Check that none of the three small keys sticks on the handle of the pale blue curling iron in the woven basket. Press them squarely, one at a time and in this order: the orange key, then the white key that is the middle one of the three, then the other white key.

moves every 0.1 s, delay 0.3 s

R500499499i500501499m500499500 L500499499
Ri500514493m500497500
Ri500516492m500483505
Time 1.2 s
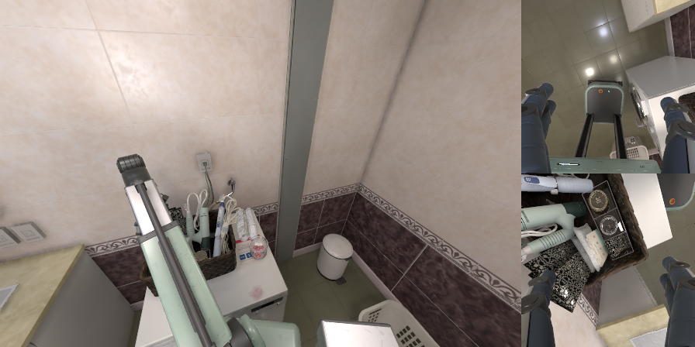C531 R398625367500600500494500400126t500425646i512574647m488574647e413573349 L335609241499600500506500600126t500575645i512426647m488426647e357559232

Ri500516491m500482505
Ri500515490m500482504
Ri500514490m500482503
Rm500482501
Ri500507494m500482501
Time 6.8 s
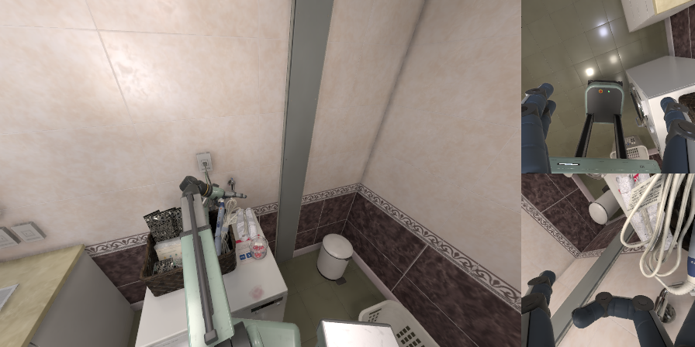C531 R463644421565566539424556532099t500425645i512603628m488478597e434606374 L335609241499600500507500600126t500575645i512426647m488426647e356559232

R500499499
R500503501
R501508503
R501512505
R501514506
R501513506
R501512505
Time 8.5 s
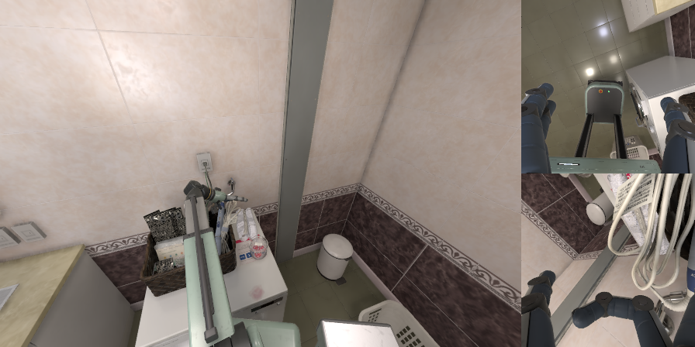C531 R464652425564566539423555532098t500425645i512602630m488478597e434613378 L335609241499600500507500600126t500575645i512426647m488426647e356559232

R501499499i500505495
R500495497
R499493494i500505495
R499495491i500505495
R499499490
R500502492i500501499
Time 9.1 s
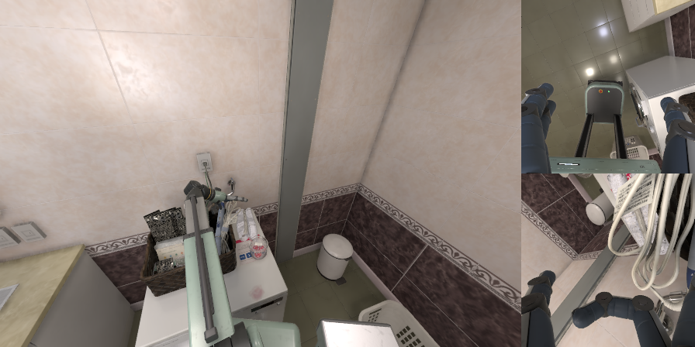C531 R464651424564566539423555532099t500425645i512604628m488478597e435612377 L335609241499600500507500600126t500575645i512426647m488426647e356559232

R500504496i500498502
R500505500
R500504502i500497502
R501503502i500498502
R501502501
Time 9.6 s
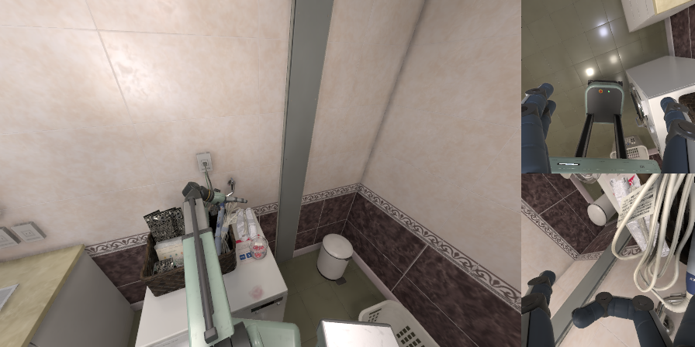C531 R464652422564566539424556532100t500425645i512606626m488478597e434613375 L335609241499600500507500600126t500575645i512426647m488426647e356559232

Ri500498502
Ri500497503
Ri500499500
Ri500501499
Ri500504496
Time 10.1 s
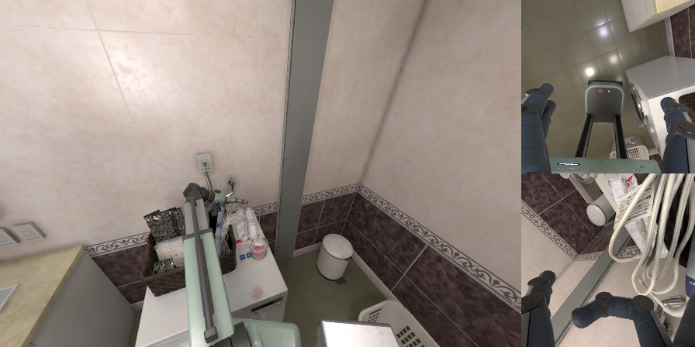C531 R464653422564566539423555532099t500425645i512604627m488478597e435614375 L335609241499600500507500600126t500575645i512426647m488426647e356559232

Ri500505494
R500498499i500504496
R499494496
R498493493i500503497
R499495490i500501498
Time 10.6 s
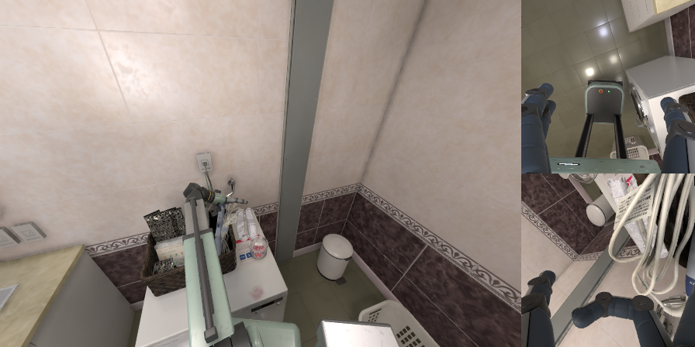C531 R464653422564566539423555532100t500425645i512606626m488478597e435614375 L335609241499600500507500600126t500575645i512426647m488426647e356559232

R500499490i500499500
R500503493i500497503
R500505497i500498502
R500505501
R501504502
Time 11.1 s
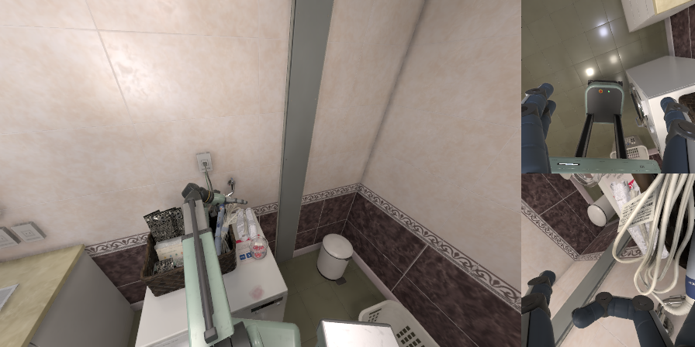C531 R464652419564566539424556532099t500425645i512604627m488478597e435613372 L335609241499600500507500600126t500575645i512426647m488426647e357559232

R501503502
hold
R500501500
R500499499
R499495497i500499502
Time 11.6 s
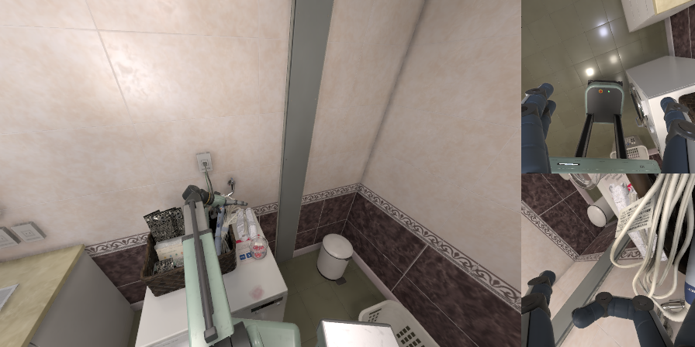C531 R464654420564566539424556532099t500425645i512604628m488478597e435615373 L335609241499600500507500600126t500575645i512426647m488426647e357559232

R499489494i500497503
R498484491i500496504
R498484490i500500501
R498489493i500502498
hold
R500497499i500502497
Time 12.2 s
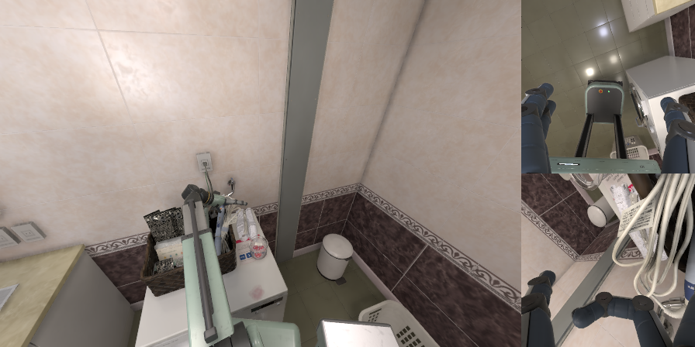C531 R464651418564566539423556532098t500425645i512601630m488478597e435612371 L335609241499600500507500600126t500575645i512426647m488426647e356559232

Ri500504496
Ri500505495
R500496498t500505500i500473514m500525537
R499488494t500501500i500472516m500577553
R498479490t500499500m500586545
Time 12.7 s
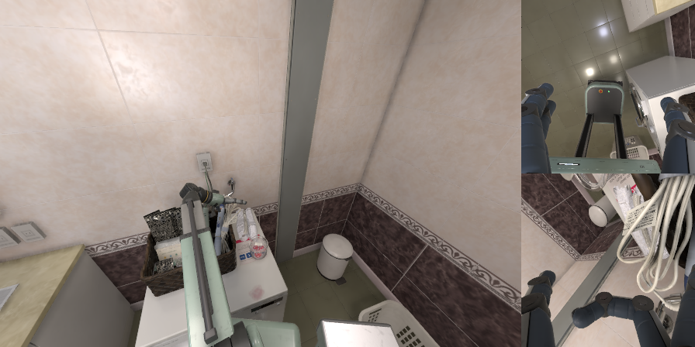C531 R463649417565566539424556532098t500425645i512602630m488478597e434611370 L335609241499600500507500600126t500575645i512426647m488426647e356559232

R497468487m500567519
R497463486i500497502m500536497
R497461487m500519495
R498465489
R498472493
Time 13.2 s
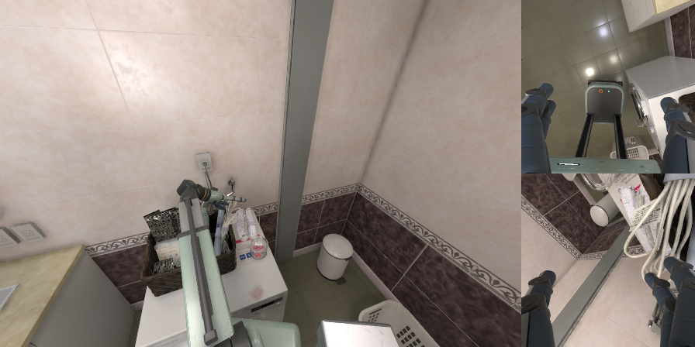C531 R463640413564566539423556532126t500425646i512574646m488562650e434604367 L335609241499600500507500600126t500575645i512426647m488426647e356559232

R499481496
R499489498
hold
hold
hold
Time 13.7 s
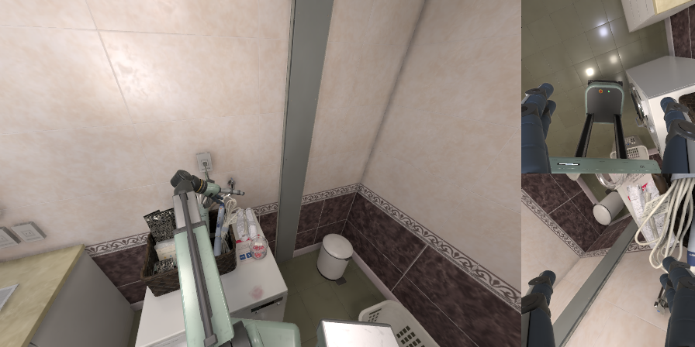C531 R462630411564566539423556532126t500425646i512574647m488574647e434595365 L335609241499600500507500600126t500575645i512426647m488426647e356559232

hold
hold
hold
hold
hold
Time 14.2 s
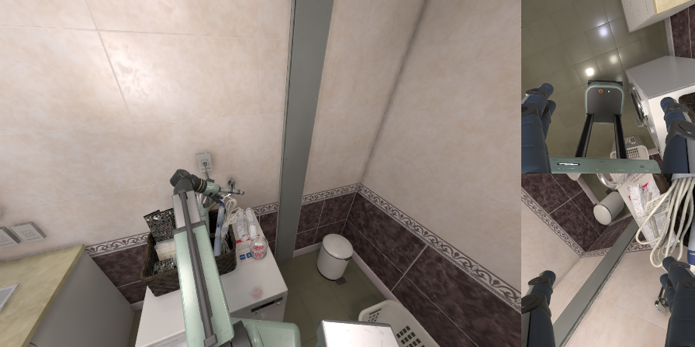C531 R462629410565566539424556532126t500425646i512574647m488574647e433595365 L335609241499600500507500600126t500575645i512426647m488426647e356559232

hold
hold
hold
hold
hold
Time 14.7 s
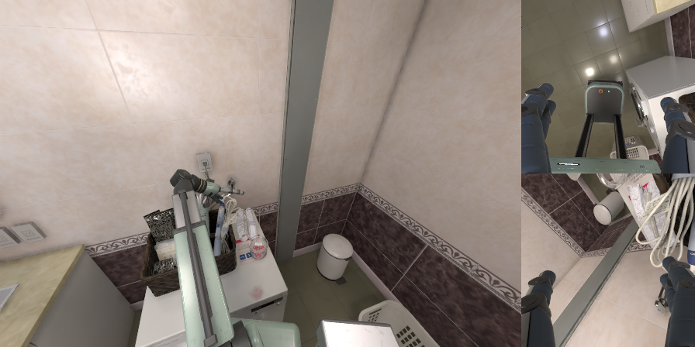C531 R462629410565566539424556532126t500425646i512574647m488574647e433595365 L335609241499600500507500600126t500575645i512426647m488426647e356559232

done
